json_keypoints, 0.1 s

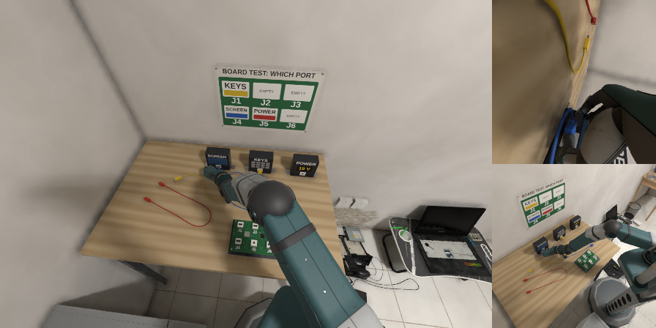R 387 695 24, 75 37 -54, -39 92 8, 8, tips 20 30 106, 19 62 108, 7 45 63. Base. Head 38 51. Camera -1 219 783, 50 39 -77, 61 -79 0
{"arm": {"points": [296.1, 650.2, 89.7, 392.0, 681.8, 23.3, 381.1, 707.3, 25.6], "thumb": [19.5, 30.3, 106.4], "index": [18.8, 61.7, 107.9], "middle": [6.7, 44.6, 62.7]}, "base": [0.0, 0.0, 0.000], "head": [0.662, 0.883]}

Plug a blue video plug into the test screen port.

{"arm": {"points": [300.1, 653.2, 90.4, 394.4, 688.7, 24.4, 386.5, 707.0, 26.1], "thumb": [18.8, 41.5, 99.8], "index": [20.6, 49.0, 100.8]}}
